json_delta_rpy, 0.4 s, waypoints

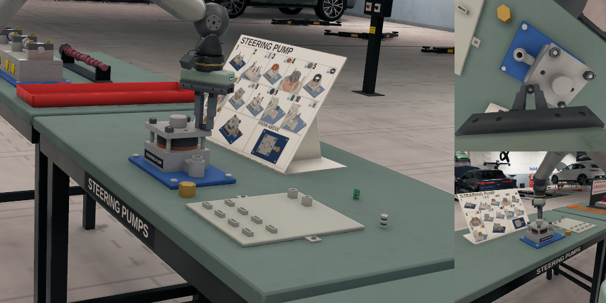R 602 -4 106, 0 0 -100, -58 81 0, 16. Base. Camera -182 -1392 460, 50 83 -25, 86 -50 7

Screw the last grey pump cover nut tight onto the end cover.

{"arm": {"position": {"x": -0.8, "y": -0.7, "z": 0.2}, "rotation": {"roll": 0.0, "pitch": 0.0, "yaw": -6.0}, "grip": 0.00}, "base": {"forward": 0.0, "left": 0.6, "turn_left": 0.0}}
